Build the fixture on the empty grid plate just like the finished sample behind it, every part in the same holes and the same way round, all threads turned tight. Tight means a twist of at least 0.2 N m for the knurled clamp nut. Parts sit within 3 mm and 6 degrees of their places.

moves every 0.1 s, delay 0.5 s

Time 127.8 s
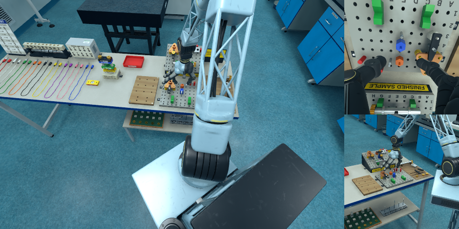C558 R519688436497600502400497506062t500456676i530624658m500542678r470622660e535527365

R564500510500495500500
R564500510500495500500
R563501510500496500500
R563502509500496500500
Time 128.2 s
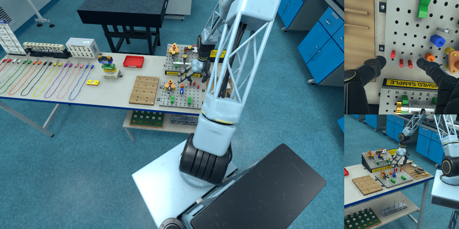C558 R548688440496600500400496499063t500456676i530624657m500542678r470625657e551530365

R561508509500497500500
R558515509500497500500
R548525508500498500500
R535531506
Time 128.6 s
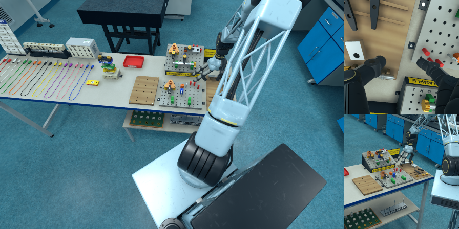C558 R571688444495600500400495492063t500456676i530624657m500542678r470625657e567536364

R518531503
R508527501
R501516500
hold
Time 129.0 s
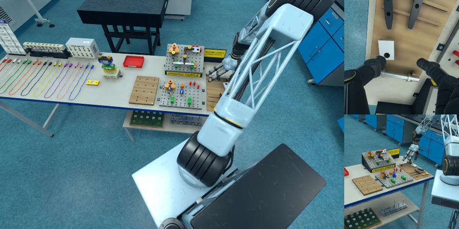C558 R594694447494600499401494488063t500456676i530624657m500542678r470625657e580545365

hold
hold
R500500500
R500503501t500503500m500496500
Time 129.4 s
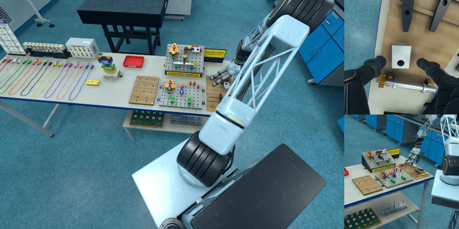C558 R599705448495600499401494488063t500456676i530624657m500542678r470625657e584553369

R499509502t500505500m500495500
R499514502499500500500m500495500
R499515502t500505500m500495500
R500512501t500505500m500494500
R500508500t500505500m500494500
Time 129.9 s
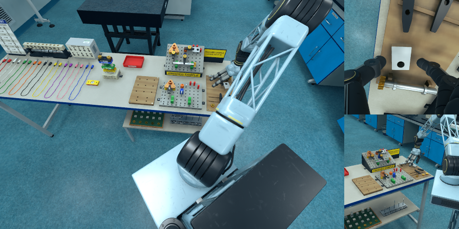C558 R599705448495600500401495488063t500456676i530624657m500542678r470625657e584553369

R500504500t500505500m500494500
R500501500t500505500m500494500
Rt500505500m500494500
Rt500501500m500499500
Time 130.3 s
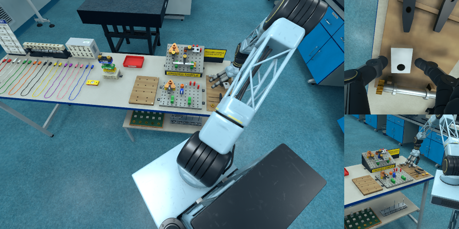C558 R598711449495600499401495488051t500461676i530624657m500535678r470625657e585557372

Rt500508498i500498502m500487496r500497503
Rt500515495i500493506m500475491r500493506
Rt500522493m500467487
Rt500521493i500492506r500492506
